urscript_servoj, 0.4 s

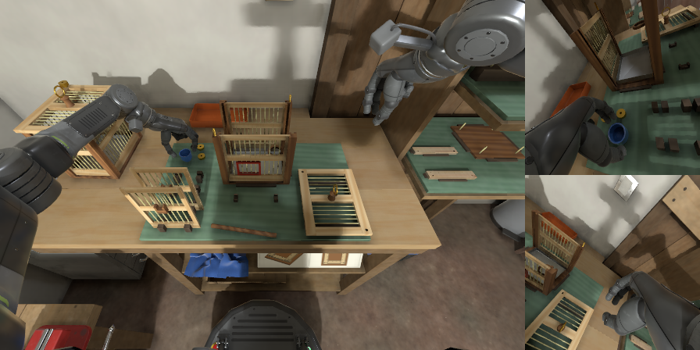R joints 113 59 -91 118 -104 81 -120, 460 -230 1123, 0 0 -100, 100 0 0, 20, tips 15 29 124, 24 64 125, 6 64 125, -10 40 66, -21 39 60. L joints 74 36 -77 46 114 -67 -58, 597 263 876, -12 -7 -99, -50 87 0, 50, tips 15 -15 125, 23 -79 125, 6 -79 125, -10 -40 66, -21 -39 59. Torso joints 312. Base. Head 0 50. Camera 83 0 1397, 62 0 -79, 0 -100 0
servoj([1.9754, 1.0310, -1.5908, 2.0556, -1.8083, 1.4118, -2.1000]) # right
rq_move(202) # right
set_thumb([0.015, 0.029, 0.124]) # right
set_index([0.024, 0.064, 0.125]) # right
set_middle([0.006, 0.064, 0.125]) # right
set_ring([-0.010, 0.040, 0.066]) # right
set_little([-0.021, 0.039, 0.060]) # right
servoj([1.2942, 0.6341, -1.3431, 0.8052, 1.9866, -1.1633, -1.0168]) # left
rq_move(123) # left
set_thumb([0.015, -0.015, 0.125]) # left
set_index([0.023, -0.079, 0.125]) # left
set_middle([0.006, -0.079, 0.125]) # left
set_ring([-0.010, -0.040, 0.066]) # left
set_little([-0.021, -0.039, 0.059]) # left
set_torso([0.312])
set_base([0.000, 0.000, 0.0000])
set_head([0.0013, 0.8740])

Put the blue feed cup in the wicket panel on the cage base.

rq_move(203) # right
set_thumb([0.015, 0.030, 0.124]) # right
set_middle([0.007, 0.064, 0.125]) # right
set_little([-0.022, 0.039, 0.060]) # right
servoj([1.2707, 0.6176, -1.3339, 0.7738, 1.9850, -1.1523, -1.0446]) # left
rq_move(124) # left
set_index([0.023, -0.079, 0.126]) # left
set_ring([-0.010, -0.040, 0.067]) # left
